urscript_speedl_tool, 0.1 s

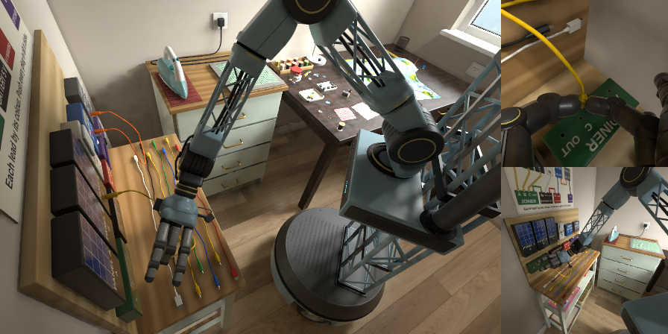R -168 660 237, -26 55 -80, 36 -71 -61, 4, tips 0 -16 158, 30 97 176, 0 11 161, -30 95 176. Base. Camera 1519, 8 75 66, 99 -10 0

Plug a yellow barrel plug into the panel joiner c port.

speedl(in_tool([-0.007, 0.006, 0.000, 0.00, 0.00, 0.00]), a=5)
rq_move(255)
set_thumb([0.000, -0.040, 0.020])
set_index([0.000, -0.016, -0.002])
set_middle([0.000, 0.050, 0.040])
set_ring([0.000, -0.026, 0.008])
set_base([0.000, 0.000, 0.00])
